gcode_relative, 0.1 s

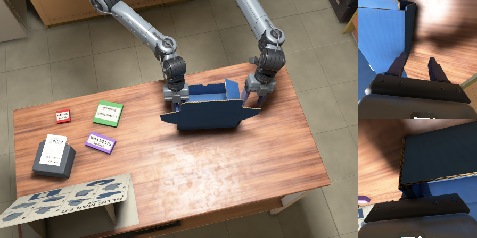R 456 -111 26, 45 -9 -89, 20 98 0, 14. L 520 165 96, 25 -28 -93, 20 95 -23, 60. Base. Camera 1029 -225 1343, -38 8 -92, 25 97 -2

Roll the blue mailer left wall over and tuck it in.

T1 G91 G1 X0.0 Y0.0 Z0.0 A0.0 B0.0 C0.0 S11.7
T2 G91 G1 X-3.7 Y-14.7 Z-0.8 A-0.2 B-0.3 C0.0 S60.3
